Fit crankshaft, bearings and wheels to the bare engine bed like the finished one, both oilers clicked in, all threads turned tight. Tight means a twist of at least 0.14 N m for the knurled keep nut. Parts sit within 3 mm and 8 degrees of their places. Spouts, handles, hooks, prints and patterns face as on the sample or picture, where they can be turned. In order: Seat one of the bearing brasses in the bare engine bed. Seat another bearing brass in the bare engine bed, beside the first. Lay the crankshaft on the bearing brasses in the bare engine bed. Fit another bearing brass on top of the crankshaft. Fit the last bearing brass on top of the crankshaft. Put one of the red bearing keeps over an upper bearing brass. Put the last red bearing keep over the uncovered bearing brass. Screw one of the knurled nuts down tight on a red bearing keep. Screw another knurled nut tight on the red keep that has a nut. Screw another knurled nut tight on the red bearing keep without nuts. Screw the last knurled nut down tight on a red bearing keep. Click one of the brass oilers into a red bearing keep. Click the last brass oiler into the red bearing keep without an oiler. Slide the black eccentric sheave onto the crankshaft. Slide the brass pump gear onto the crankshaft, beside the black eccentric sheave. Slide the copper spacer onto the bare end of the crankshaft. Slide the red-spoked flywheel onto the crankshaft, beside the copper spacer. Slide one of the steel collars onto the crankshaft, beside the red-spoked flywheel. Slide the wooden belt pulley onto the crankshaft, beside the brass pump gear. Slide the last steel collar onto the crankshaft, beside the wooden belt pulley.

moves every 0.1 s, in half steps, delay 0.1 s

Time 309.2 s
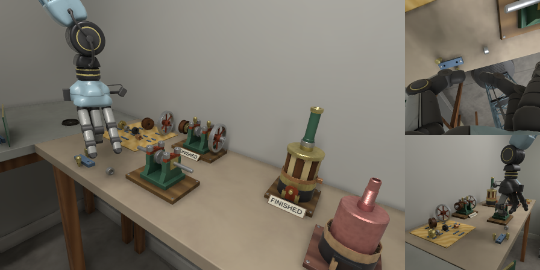C521 R427572407501600499558498418025t500474657i530625657m500523660r470624657e373409364

R447540511e485516519
R467536506e495516521
R483524502e504512516
R494510501e506504506
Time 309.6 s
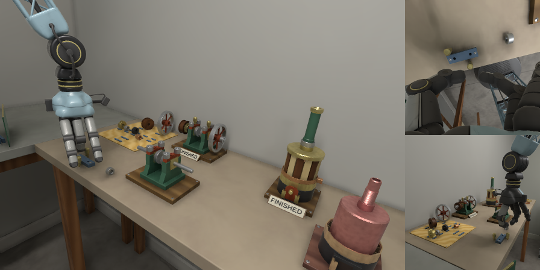C521 R412582410501600500559500419025t500474657i530625657m500523660r470624657e368414369

Re505500502
hold
hold
R504512500
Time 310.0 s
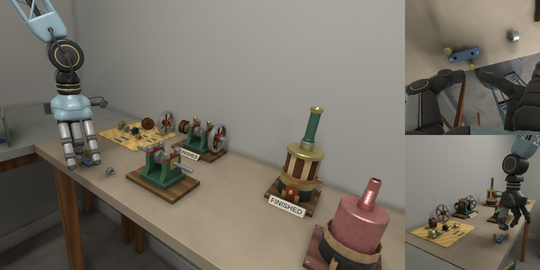C521 R411583410500600500559500419025t500474657i530625657m500523660r470624657e369414370

R505522502
R505528502
R503526501t500502500m500499500
R502518499t500505500m500495500
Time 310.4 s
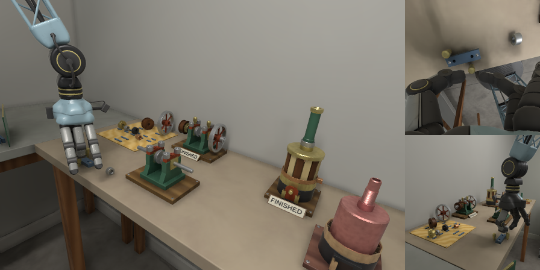C521 R412586411500600500559500419025t500474657i530625657m500523660r470624657e370416373

R500512500
R500506500t500504500m500495500
Rt500503500m500495500
R500500500t500503500m500495500
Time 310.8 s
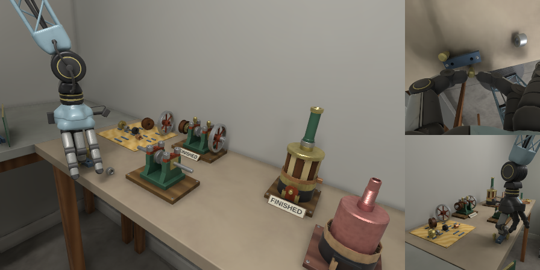C521 R412590411500600500559500419017t500478657i530625657m500519660r470624657e372418375

Rt500503500m500495500
Rt500504500m500495500
Rt500504500m500495500
Rt500500499m500499499
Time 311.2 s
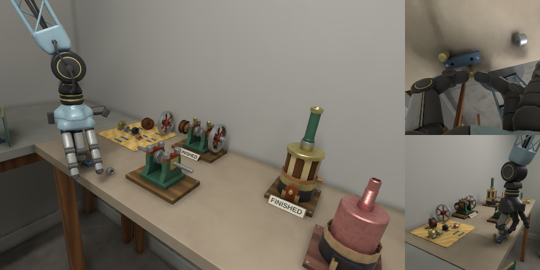C521 R412590411500600500559500419008t500481658i530625657m500513660r470624657e372418376

Rt500502498i500498502m500496497r500497503
Rt500503497i500493506m500493495r500494505
Rt500504497i500493506r500493506
Rt500505497i500492506m500492496r500492506
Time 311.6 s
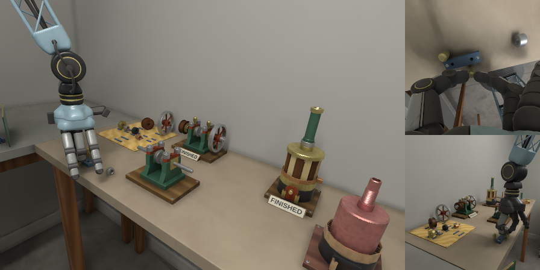C521 R412590411500600500559500419008t500481658i530623659m500512660r470622659e372418376

Ri500492506r500492506
Ri500492506r500492506
Ri500492505r500492505
R500498500i500492505r500492505
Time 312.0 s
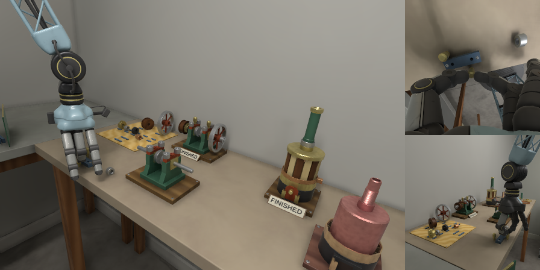C521 R412590411500600500559500419008t500481658i530613667m500512660r470612667e372418376

R500496500i500492505r500492505
R500492500i500492505r500492505
R502488499i500494503r500492504
R502474499
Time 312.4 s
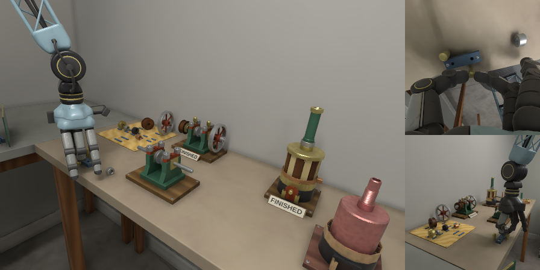C521 R412589411500600500559500419008t500481658i530603673m500512660r470603673e372418375

R505460497
R524446494i500497501r500497501
R549438490500504500500
R569438485500506500500i500496502r500498501
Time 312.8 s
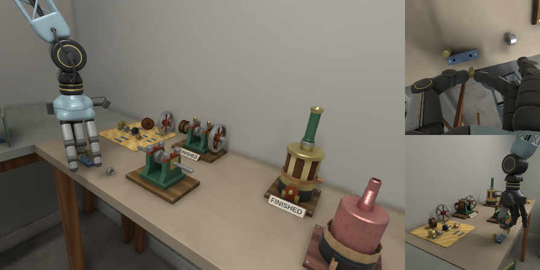C521 R414581410500600500559500419008t500481658i530598675m500512660r470597675e371413369

R581444481500508500500
R587452480500508500500
R589456479500508500500
R591458478499510498500
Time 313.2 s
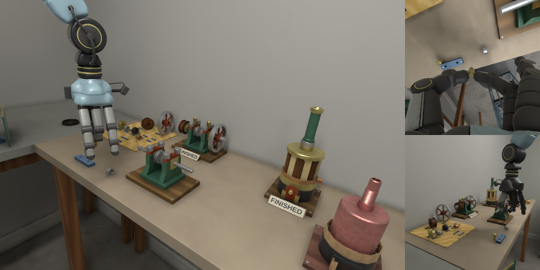C521 R430569407500600501554501416008t500481658i530595677m500512660r470595676e378407362

R593460479499510498500
R593464479500510500500
R595466478500510500500
R595470478501508497500e533502507
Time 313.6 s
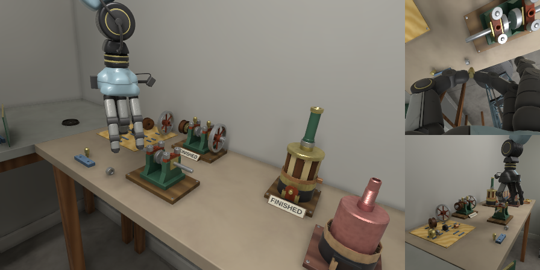C521 R450560402500600501548501412008t500481658i530595677m500512660r470595676e386404359

R595474478501508497500e535506511
R595482478500508500500e543510516
R597490477500508500500
R585504481502508499500
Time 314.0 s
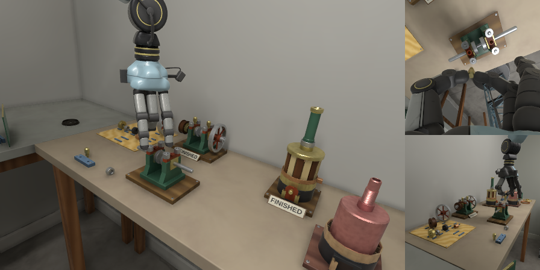C521 R468555398500600502543502410008t500481658i530595677m500512660r470595676e395405361

R568518484502506499500
R543528491
R522530495499502498500
R508518498
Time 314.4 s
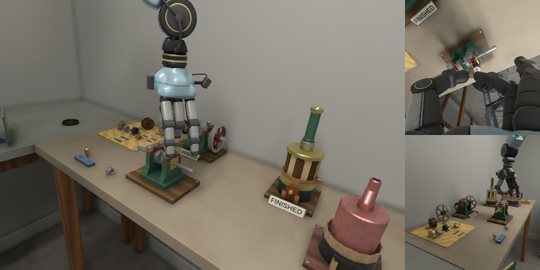C521 R485557394500600503539502408008t500481658i530595677m500512660r470595676e405410367

R500506500
hold
hold
hold
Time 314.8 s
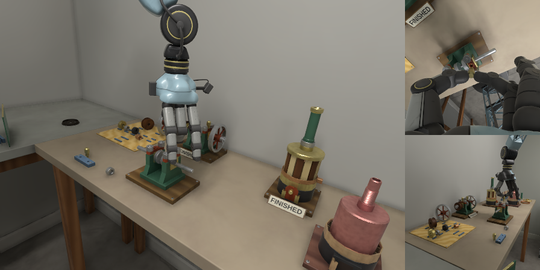C521 R487561393501600502538502408008t500481658i530595677m500512660r470595676e406411369

R500504500502496499500
R500508500502494499500
R500510500
R500512500
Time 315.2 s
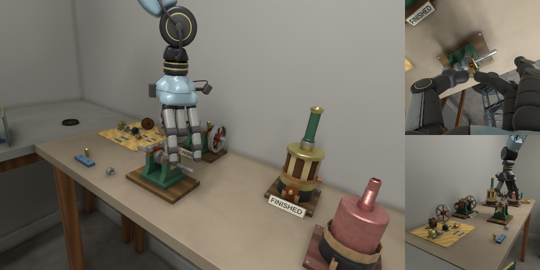C521 R487562394501600503541502409008t500481658i530595677m500512660r470595676e407411368

R500512500
R500512500
R498510501
R500510500
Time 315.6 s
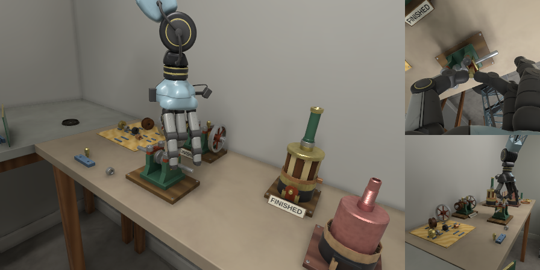C521 R487564394501600503541502409008t500481658i530595677m500512660r470595676e408412370

R500508500
R500508500
R500506500
R500500500
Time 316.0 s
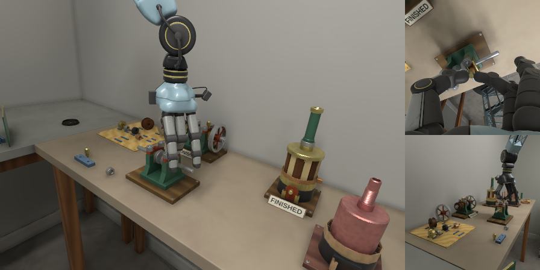C521 R486566394501600503541502409008t500481658i530595677m500512660r470595676e409413371

hold
R500500500
hold
hold
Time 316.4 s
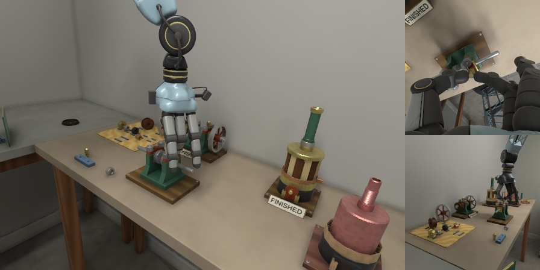C521 R486566394501600503541502409008t500481658i530595677m500512660r470595676e409413371

hold
R500504500t500508496i500502499m500490495r500502499
R500508500t500513493i500506497m500481489r500506497
R500512500t500519488i500505497m500472481r500505498
R500516500i500501499r500501500
Ri500498501r500497501
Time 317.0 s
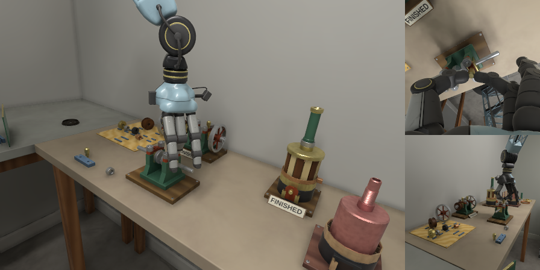C521 R487566394501600503541502409008t500481658i530599675m500513660r470599674e409413371

R501514502i500497502m500471480
Ri500497501r500497501
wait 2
R501508502
R501504502
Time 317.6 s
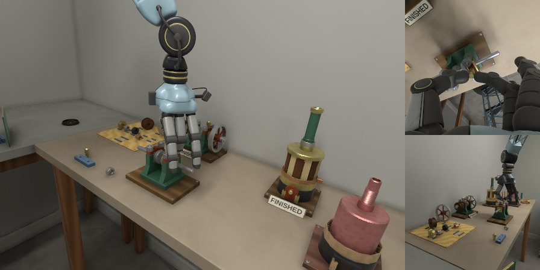C521 R486566394501600503541502409008t500481658i530595676m500513659r470595676e409413371

R501500502
R501496502
R501494502
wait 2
R500500500
hold
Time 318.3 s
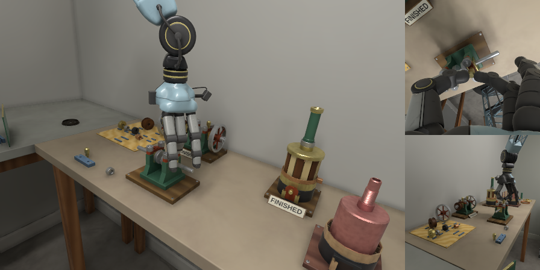C521 R486566394501600503541502409007t500482659i530595676m500512661r470595676e409413370

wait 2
Rt500516490m500474482
Rt500507496m500488494
Rt500499500m500499500
Rm500501500
Rt500499500
Rt500498500m500502500
Rt500497500i500502499m500503500r500502499
Rt500498500i500505498m500504500r500505497
Rt500500499i500515492r500515492
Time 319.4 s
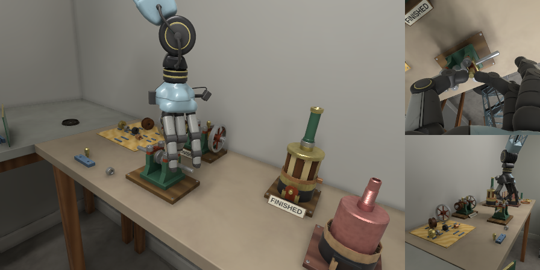C521 R486566394501600503541502409011t500480658i530595676m500514661r470595676e409413370

Ri500517491r500517490
R500498500i500516490r500520487
R500484500t500498500i500514490m500504499r500515489
R498464501t500501500i500511491m500501499r500511492
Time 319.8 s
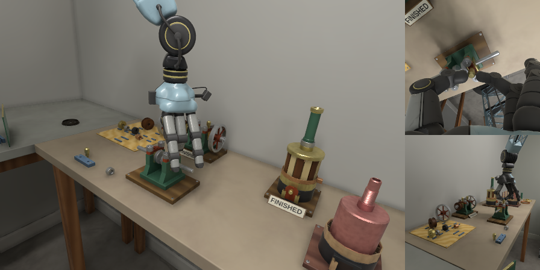C521 R486566394501600503541502409014t500479658i530612667m500517661r470613666e409413370

R476464511t500497500i500508493m500504499
R445480525t500496500m500504500
R421500536i500502498
R410510539498502501500
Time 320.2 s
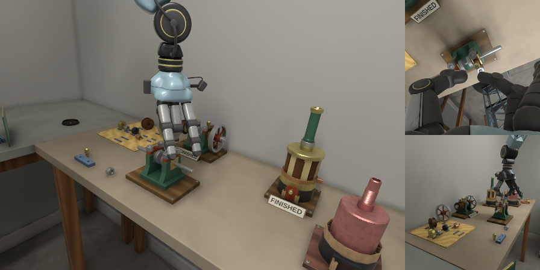C521 R481560396501600503541502409020t500478658i530623658m500521660r470624657e403409366

R407516539i500501500r500500499
R405520540
R408522540498502501500r500501499
R408522540
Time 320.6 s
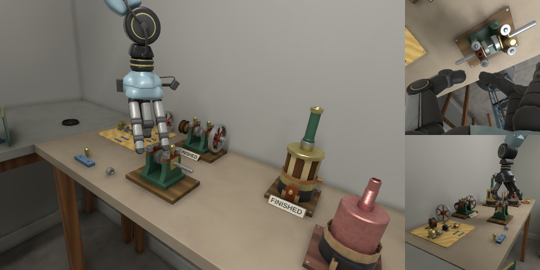C521 R461563405501600502540502408024t500475657i530626656m500523660r470623658e391409366

R407526539e444514510
R407526539501502502500
R408526540
R410528539498502501500
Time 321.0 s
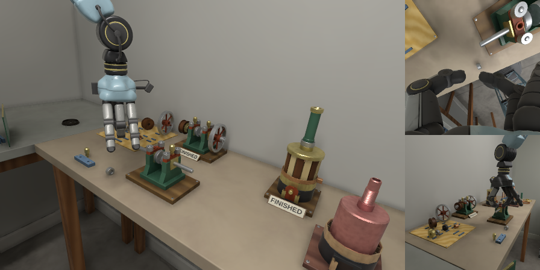C521 R441568413501600501538501408024t500475658i530625657m500523660r470625657e379412369

R411530537
R413534536
R422534533501502502500
R436534528
